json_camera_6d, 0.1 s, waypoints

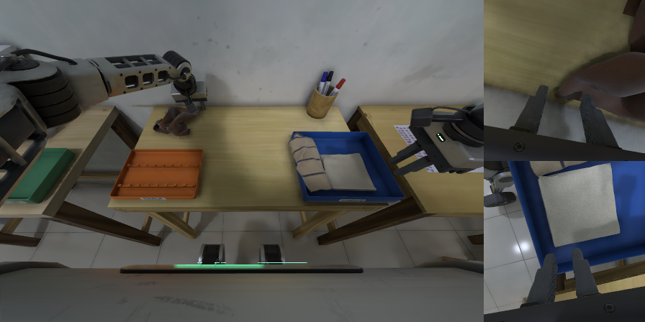R 375 12 386, -9 50 86, 1 -87 50, 20. L -178 -217 648, 1 20 98, -100 5 0, 42. Base. Head 0 56. Camera 447, 0 -56 -83
{"right": {"position": [0.375, 0.012, 0.386], "rotation": [-0.996, -0.049, -0.071, 0.007, -0.866, 0.500], "gripper": 0.020}, "left": {"position": [-0.178, -0.217, 0.648], "rotation": [0.052, 0.978, -0.201, -0.999, 0.052, -0.004], "gripper": 0.042}, "base": [0.000, 0.000, 0.000], "head": [-0.001, 0.980]}

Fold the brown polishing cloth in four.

{"right": {"position": [0.375, 0.012, 0.386], "rotation": [-0.996, -0.049, -0.071, 0.007, -0.866, 0.501], "gripper": 0.020}, "left": {"position": [-0.178, -0.214, 0.659], "rotation": [0.055, 0.979, -0.199, -0.998, 0.055, -0.008], "gripper": 0.042}, "base": [0.000, 0.000, 0.001], "head": [-0.003, 0.978]}
